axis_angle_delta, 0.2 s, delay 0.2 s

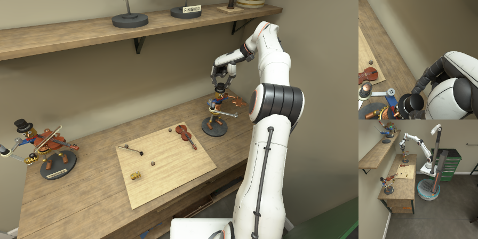R 768 -67 320, -2 -1 -100, 52 86 -2, 15, tips 13 40 177, 28 89 178, 10 63 98, -14 59 89, -31 57 80. Base. Head 0 45. Camera 24 156 803, 70 0 -71, 0 -100 0

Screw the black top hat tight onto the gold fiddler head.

position: 0.0 0.0 0.0; rotation: -0.85 -0.07 -0.52 0.1; gripper: 1.9; thumb: 0.9 -0.4 0.0; index: -0.7 0.5 0.0; middle: 0.0 0.0 -0.1; ring: 0.0 0.0 -0.1; little: 0.0 0.0 0.0
base: 0.0 0.0 0.0
